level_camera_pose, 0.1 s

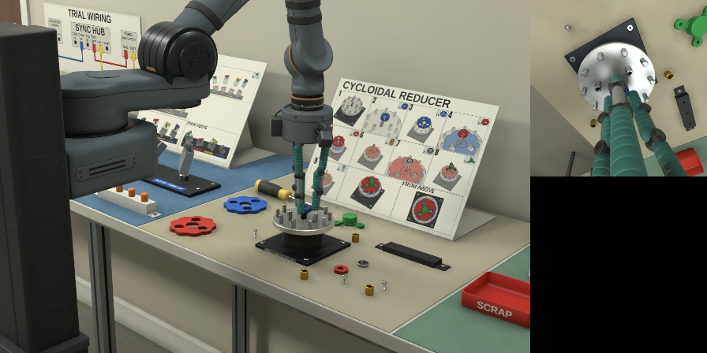R 85 560 1490, 0 100 0, 46 0 89, 26. Base. Camera 655, 0 32 95, 100 -1 0
R521640623500600500546500589026 B500500500

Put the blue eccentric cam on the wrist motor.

R521641623500600500546500589017
